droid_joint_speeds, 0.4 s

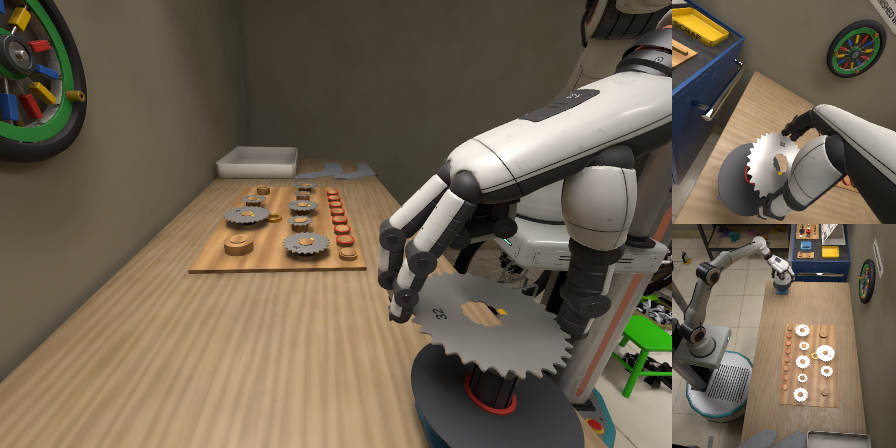R joints -64 36 68 -62 80 62, 481 588 152, 2 -1 -100, 99 -14 2, 124, tips 21 -6 177, 34 140 179, 9 139 178, -15 61 80, -31 59 72. Torso joints 476. Base. Camera 611 808 319, 1 -92 -39, -100 -3 3

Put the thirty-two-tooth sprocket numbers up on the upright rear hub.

[-0.08, 0.16, -0.18, -0.04, 0.10, 0.04, 0.20, 0.000, 0.000, 0.000, 0.000, 0.000, 0.000, 0.000, 0.000, 0.000, 0.000, 0.000, 0.000, 0.000, 0.000, 0.000, 0.000, 0.000, 0.000, 0.000]
